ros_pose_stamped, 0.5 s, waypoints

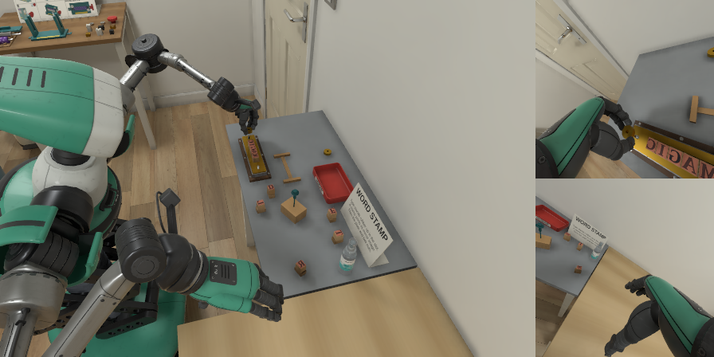R 491 -359 226, 0 0 -100, 100 0 0, 96, tips 15 -12 123, 21 106 124, 4 106 125, -13 107 122, -28 104 102. L 538 310 64, 1 0 -100, -56 -83 0, 18, tips 15 -30 124, 24 -63 125, 6 -63 125, -10 -42 56, -22 -42 51. Camera 520 -605 765, 6 69 -72, 99 -10 -1
right_pose: {position: {x: 0.4908, y: -0.3588, z: 0.2260}, orientation: {x: -0.707, y: -0.707, z: 0.000, w: 0.000}}
right_gripper: {position: 0.0960}
right_thumb: {thumb_x: 0.0150, thumb_y: -0.0120, thumb_z: 0.1231}
right_index: {index_x: 0.0211, index_y: 0.1057, index_z: 0.1242}
right_middle: {middle_x: 0.0040, middle_y: 0.1063, middle_z: 0.1253}
right_ring: {ring_x: -0.0125, ring_y: 0.1067, ring_z: 0.1216}
right_little: {little_x: -0.0281, little_y: 0.1044, little_z: 0.1022}
left_pose: {position: {x: 0.5376, y: 0.3097, z: 0.0642}, orientation: {x: 0.957, y: -0.291, z: 0.003, w: 0.001}}
left_gripper: {position: 0.0181}
left_thumb: {thumb_x: 0.0155, thumb_y: -0.0297, thumb_z: 0.1240}
left_index: {index_x: 0.0241, index_y: -0.0629, index_z: 0.1250}
left_middle: {middle_x: 0.0064, middle_y: -0.0627, middle_z: 0.1249}
left_ring: {ring_x: -0.0099, ring_y: -0.0424, ring_z: 0.0559}
left_little: {little_x: -0.0218, little_y: -0.0419, little_z: 0.0510}

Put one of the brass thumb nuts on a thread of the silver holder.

right_pose: {position: {x: 0.4906, y: -0.3589, z: 0.2260}, orientation: {x: -0.707, y: -0.707, z: 0.000, w: 0.000}}
left_pose: {position: {x: 0.5373, y: 0.3043, z: 0.0603}, orientation: {x: 0.957, y: -0.291, z: 0.003, w: 0.001}}
left_gripper: {position: 0.0036}
left_thumb: {thumb_x: 0.0161, thumb_y: -0.0424, thumb_z: 0.1205}
left_index: {index_x: 0.0228, index_y: -0.0566, index_z: 0.1231}
left_middle: {middle_x: 0.0061, middle_y: -0.0561, middle_z: 0.1222}
left_ring: {ring_x: -0.0100, ring_y: -0.0420, ring_z: 0.0564}
left_little: {little_x: -0.0214, little_y: -0.0419, little_z: 0.0510}
